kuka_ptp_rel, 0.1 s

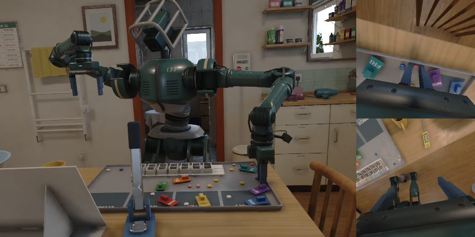R joints 135 55 -107 117 -58 97 -120, 351 -224 1111, 0 0 -100, 0 -100 0, 110. L joints 83 78 -102 97 -94 72 -56, 409 449 819, 0 0 -100, 97 23 0, 18. Torso joints 362. Base. Camera 1239 435 1191, -94 -30 -19, -29 95 -5

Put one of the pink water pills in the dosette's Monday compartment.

L: GRIP(14.9)
